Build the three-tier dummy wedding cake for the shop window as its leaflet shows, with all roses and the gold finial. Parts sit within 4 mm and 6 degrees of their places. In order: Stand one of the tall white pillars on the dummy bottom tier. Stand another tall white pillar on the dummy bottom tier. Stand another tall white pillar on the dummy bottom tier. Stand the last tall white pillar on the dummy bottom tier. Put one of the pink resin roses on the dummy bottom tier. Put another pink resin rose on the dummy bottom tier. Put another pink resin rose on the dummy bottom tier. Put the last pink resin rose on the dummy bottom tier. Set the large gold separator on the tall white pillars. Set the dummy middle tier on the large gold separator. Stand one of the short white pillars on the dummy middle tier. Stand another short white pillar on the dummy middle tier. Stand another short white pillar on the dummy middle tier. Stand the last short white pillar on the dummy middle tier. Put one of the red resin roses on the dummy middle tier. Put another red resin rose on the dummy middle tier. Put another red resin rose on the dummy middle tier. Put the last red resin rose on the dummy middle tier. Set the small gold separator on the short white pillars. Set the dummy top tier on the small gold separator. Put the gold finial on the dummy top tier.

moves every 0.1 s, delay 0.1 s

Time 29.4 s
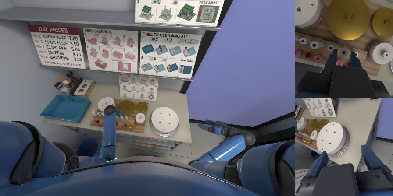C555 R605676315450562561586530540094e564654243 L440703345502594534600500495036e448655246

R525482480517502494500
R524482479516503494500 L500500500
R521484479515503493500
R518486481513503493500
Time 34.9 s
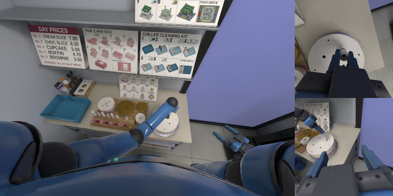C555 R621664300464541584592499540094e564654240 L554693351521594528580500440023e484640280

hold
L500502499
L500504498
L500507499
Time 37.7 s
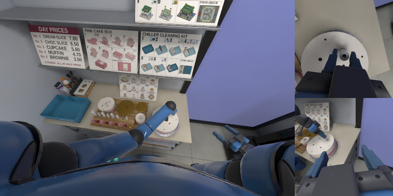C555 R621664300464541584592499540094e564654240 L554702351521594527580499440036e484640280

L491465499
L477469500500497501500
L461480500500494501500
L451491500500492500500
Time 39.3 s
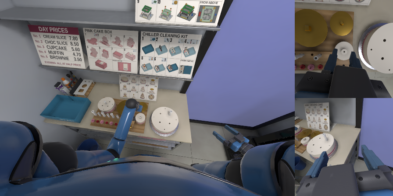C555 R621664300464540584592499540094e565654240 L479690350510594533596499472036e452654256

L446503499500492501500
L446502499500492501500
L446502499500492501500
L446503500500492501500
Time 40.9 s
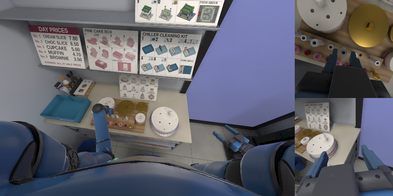C555 R621664300464541584592499540094e564654240 L418702349499594534600500502036e446654254

L500510500
L501516500
L501520500
L500518500
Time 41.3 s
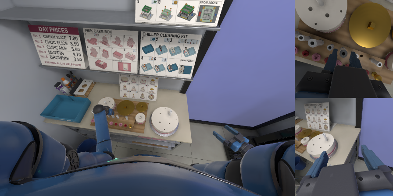C555 R621664300464541584592499540094e565654240 L418707349499594534600500502036e446654254

L500512500
L500506500
hold
hold
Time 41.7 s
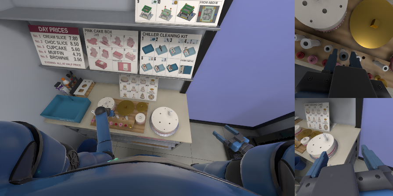C555 R621664300464541584592499540094e564654240 L418713349499594534600500502036e446654254

L500499499500500500464
hold
L499500500
hold
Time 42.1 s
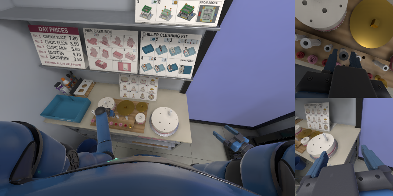C555 R621664300464541584592499540094e564654240 L418712349499594534600500502032e446654253

hold
hold
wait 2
L500494500
L500486500
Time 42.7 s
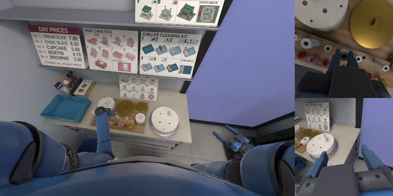C555 R621664300464541584592499540094e564654240 L418712349499594534600500502023e446654254

L500474500
L502464500
L508457500
L517457501500501500500
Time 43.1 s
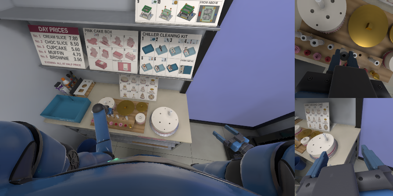C555 R621664300464541584592499540094e565654240 L419700349499594534600500502023e446654254

L532469502500504500500
L546484502500508500500
L552493502500509500500
L553496503500508499500
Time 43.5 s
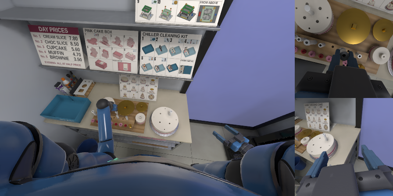C555 R621664300464541584592499540094e565654240 L435688349501594534600501495023e447654254

L553497502500507499500
L553497502500508499500
L554497502500508499500
L554497502500508499500
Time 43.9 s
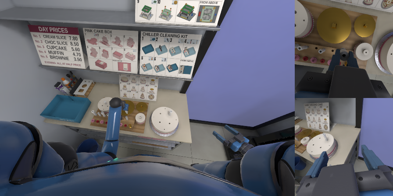C555 R621664300464541584592499540094e564654240 L458687350505594534599501483023e449654254

L553497502500508499500
L553498502499508499500
L554497503499507499500
L554497502500507500500
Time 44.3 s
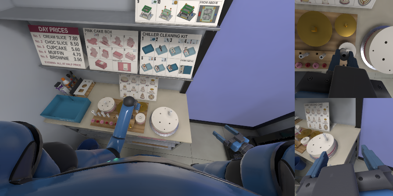C555 R621664300464541584592499540094e564654240 L481685351509594532596500472023e452654258

L553497502500508500500
L553497502500508499500
L553497502500508499500
L553497502500508499500
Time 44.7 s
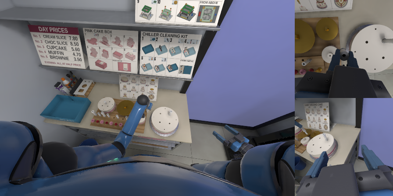C555 R621664300464541584592499540094e564654240 L505684352513594531592500462023e459652266

L552497502500509499500
L549500502500509499500
L540510502500506500500
L529520501
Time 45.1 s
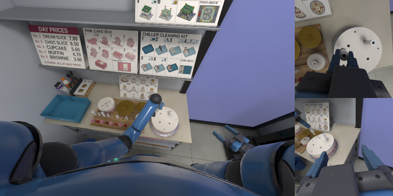C555 R621664300464541584592499540094e564654240 L527684353517594529587500450023e469648273

L516521500
L504516500
L499508500
hold
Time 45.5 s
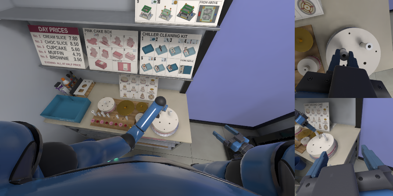C555 R621664300464541584592500540094e564654240 L533692354517594529586500450023e472646275

hold
L500500499
hold
L500500500
L500502500
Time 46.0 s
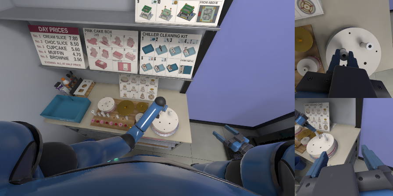C555 R621664300464541584592500540094e564654240 L533693353517594529586500450023e472646275

L500506500
L500512500
L500518500
L500520500
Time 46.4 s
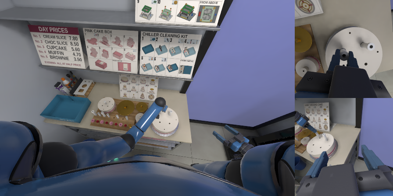C555 R621664300464541584592499540094e565654240 L533696354517594529586500450023e472646275

L500517499
L499511499500501499513
L499505500
L500501500500500500500
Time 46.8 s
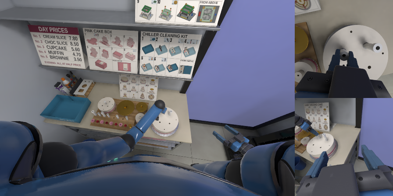C555 R621664300464541584592500540094e564654240 L533703353517594529586500450023e472647274

hold
hold
hold
hold
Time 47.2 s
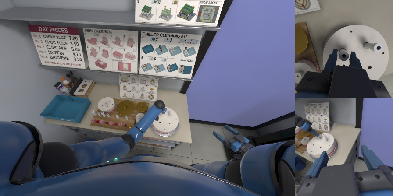C555 R621664300464541584592499540094e564654240 L533703354518594529586499449036e472647275

hold
L499493500
L499485500
L497473499
L491465499500499500500
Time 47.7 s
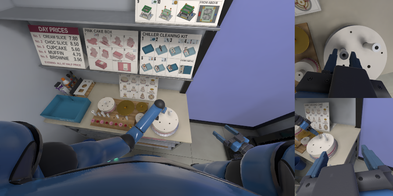C555 R621664300464541584592499540094e564654240 L533700354518594529586499449036e472647274

L475470500500497500500
L460480500500495500500
L451491500500493500500
L446499500500493500500
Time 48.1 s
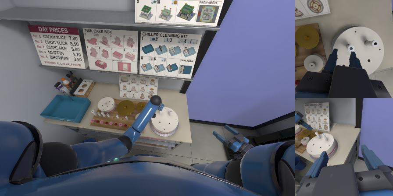C555 R621664300464540584592500540094e564654240 L522688353517594530588499453036e467649272

L445503500500493501500
L446503500500493501500
L446502500500493501500
L446502500500493500500
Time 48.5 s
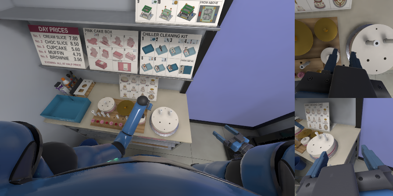C555 R621664300464541584592499540094e565654240 L499688353513594531593499462036e458652265

L446503499500493500500
L446503499500493501500
L445503500500493501500
L445502500500493501500
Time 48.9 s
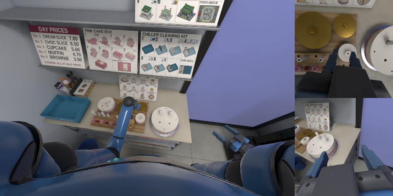C555 R621664300464540584592500540094e564654240 L475689353510594533596499472036e451654258

L446503499500493501500
L446503500500493501500
L446502500500493500500
L446502500500493500500
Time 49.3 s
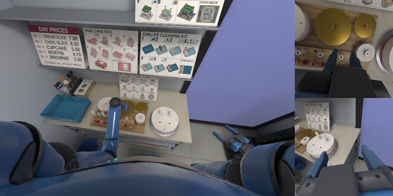C555 R621664300464540584592499540094e565654240 L451690353506594533598500482036e448654255

L446502500500493501500
L446502500500493501500
L446502500500493501500
L446503500500492501500
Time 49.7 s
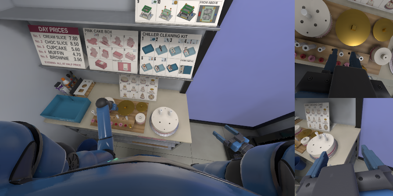C555 R621664300464540584592499540094e565654240 L427691352503594534600499493036e445654257

L447503500500492501500
L448505500500492501500
L457515500500494501500
L469524500
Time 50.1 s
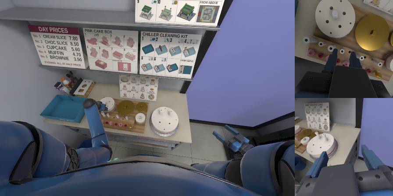C555 R621664300464541584592499540094e564654240 L404693352499594534600500504036e440653262

L484523500
L495516500500499500500
L500508500
hold
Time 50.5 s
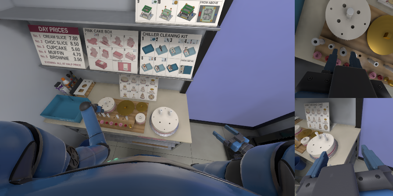C555 R621664300464541584592499540094e565654240 L396702352498594534600499507036e438652264

hold
hold
L500505500
L500510500
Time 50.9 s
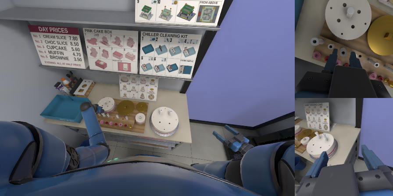C555 R621664300464541584592499540094e564654240 L395703352498594534600500507036e438652264

L501516500
L501520500
L500518499
L500512499
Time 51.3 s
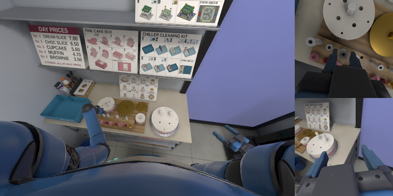C555 R621664300464541584592499540094e564654240 L396709352498594534600500507036e438652264

L500506500
hold
hold
L500499500500500500464
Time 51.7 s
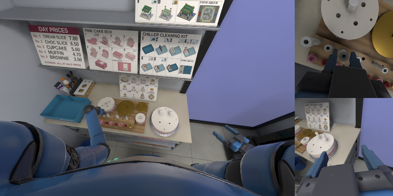C555 R621664300464541584592499540094e565654240 L396713352498594534600500507036e438652264

hold
hold
hold
hold
hold
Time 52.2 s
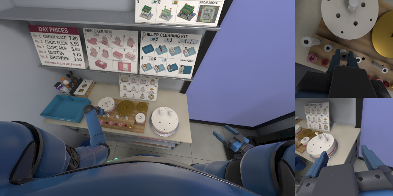C555 R621664300464541584592499540094e565654240 L396713352498594534600500507022e438652264

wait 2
L500493500
L500485500
L500472499
L501461499
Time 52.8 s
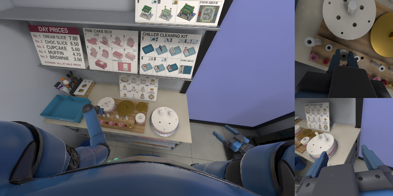C555 R621664300464541584592499540094e565654240 L396708352498594534600500507022e438652263

L508454499
L519455498500501500500
L534469495500505500500
L546485493500509500500
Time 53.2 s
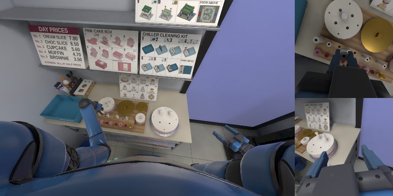C555 R621664300464541584592499540094e565654240 L401689351498594535600500506022e439652263

L553494492500510500500
L555497492500509499500
L556498492500509499500
L556499492500509499500
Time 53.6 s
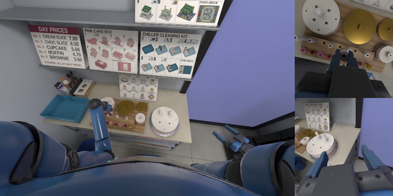C555 R621664300464541584592499540094e564654240 L424686348502594534600500492022e445654256

L555499492500509499500
L555499492500509500500
L556499492500509500500
L556499491499509499500
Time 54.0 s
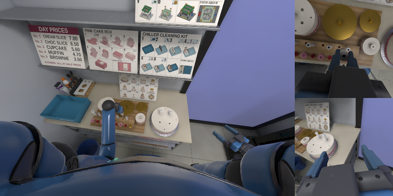C555 R621664300464541584592499540094e565654240 L449686344506594534598501479022e448654249

L556498492499508499500
L556498492500508499500
L556499492500509499500
L556499492500509499500
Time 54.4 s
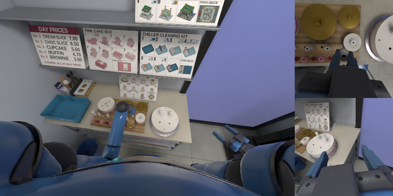C555 R621664300464541584592499540094e564654240 L470685341510594532595501469022e449654248

L556498492500509499500
L556498492500509499500
L556498492500509499500
L556498492500509499500
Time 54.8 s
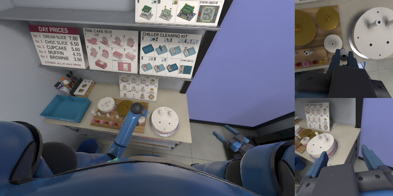C555 R621664300464541584592499540094e564654240 L497684337515594531589500455022e452654252

L556498492500509500500
L556499492499509500500
L556498492499509499500
L556498492500509499500
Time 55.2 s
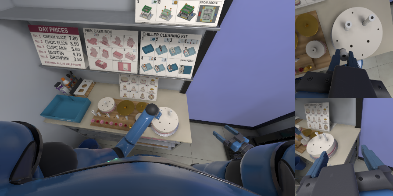C555 R621664300464541584592499540094e564654240 L522684333519594528582500443022e459653259

L555499492500510499500
L552501492500510499500
L543511493500507499500
L532521495500503500500
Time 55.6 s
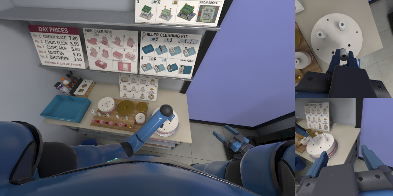C555 R621664300464541584592499540094e564654240 L545684330523594525574500432022e471650265

L518521497
L507516499500501499500
L501509500
L499503500500500500500
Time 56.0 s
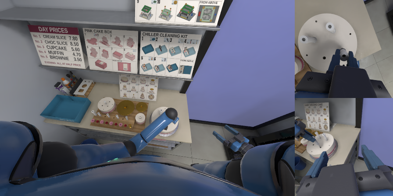C555 R621664300464541584592500540094e564654240 L551692329524594524572499431022e475648266

hold
hold
L501501501
L501503501
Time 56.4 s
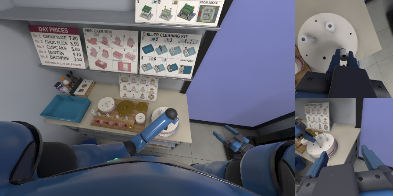C555 R621664300464541584592499540094e564654240 L552693329524594524572500431022e475648266

L500506501
L499510500
L499516500
L500519500
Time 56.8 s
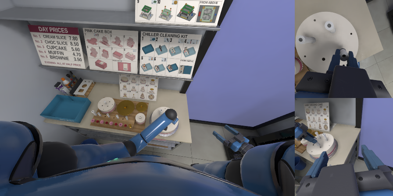C555 R621664300464541584592499540094e564654240 L552696329523594524572500431022e475648266

L500517500
L500512499500500500514
L500506500
L500502500
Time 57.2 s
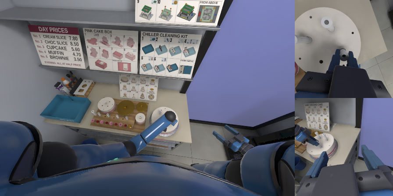C555 R621664300464541584592499540094e564654240 L552703329523594524573500431022e475648266

hold
hold
hold
hold
hold
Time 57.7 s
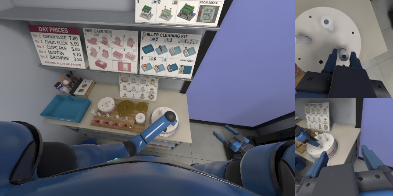C555 R621664300464541584592500540094e564654240 L552703329524594524572500431036e475648266

L500493500
L499484500
L495471500
L489463501
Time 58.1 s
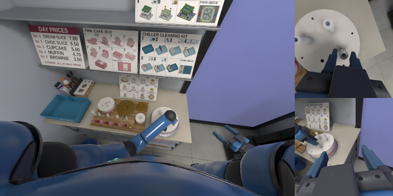C555 R621664300464541584592499540094e564654240 L551698329524594524572500431036e475648266

L474469504500497500500
L458482506500493500500
L448494508500492500500
L444500509500492501500
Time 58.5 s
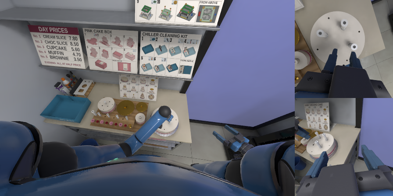C555 R621664300464540584592500540094e564654240 L538687331523594526577499436036e469650264

L443502508500492501500
L444502508500493500500
L444503508500492500500
L444503509500492501500
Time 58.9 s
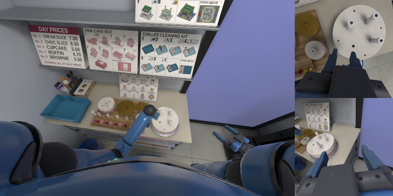C555 R621664300464540584592499540094e565654240 L513688335520594528583499445036e457653257

L444502509500492501500
L444502508500492501500
L444503508500492501500
L443503508500492501500
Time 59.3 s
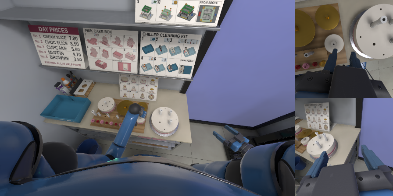C555 R621664300464540584592499540094e565654240 L489689338516594530589499455036e451654250

L443502508500492500500
L444502509501493500500
L444503509500493501500
L443503508500492501500
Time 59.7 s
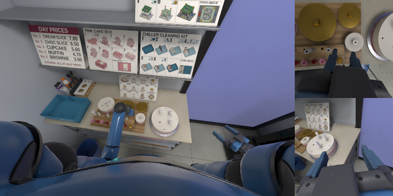C555 R621664300464540584592499540094e565654240 L464689342513594532594499465036e449655246

L444502508500492501500
L443502509500492501500
L443502509500492501500
L443502509500492501500
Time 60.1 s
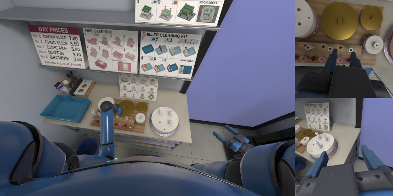C555 R621664300464540584592499540094e564654240 L440690346509594533597499476036e448654249

L444502508500492501500
L443502508500492501500
L443502509500492501500
L443502509500492501500
